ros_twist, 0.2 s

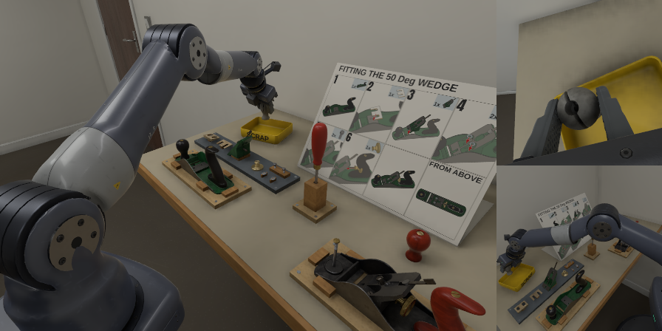R 855 10 89, 60 1 -80, -26 -94 -21, 38. Base. Camera -90 -360 464, 77 37 -51, 40 -92 -7

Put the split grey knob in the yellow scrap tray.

twist: {linear: {x: -0.003, y: -0.005, z: 0.004}, angular: {x: 0.00, y: 0.00, z: 0.00}}
gripper: {position: 0.000}
cmd_vel: {linear: {x: 0.000, y: 0.000}, angular: {z: 0.00}}
